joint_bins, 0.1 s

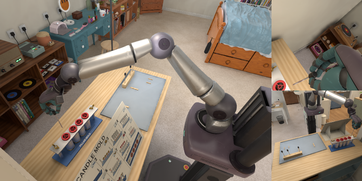R joints 4 58 45 60 -49 39 17, 733 233 302, 0 0 -100, 91 41 0, 8, tips 15 35 124, 24 59 126, 6 56 125, -10 40 64, -21 39 57. Torso joints 858. Base. Camera 279 539 891, 20 -69 -70, -93 -35 8

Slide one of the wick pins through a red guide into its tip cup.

127 127 126 132 127 125 132 12 128 128 128 128 128 128 128 128 128 128 128 128 128 128 128 128 128 128 128
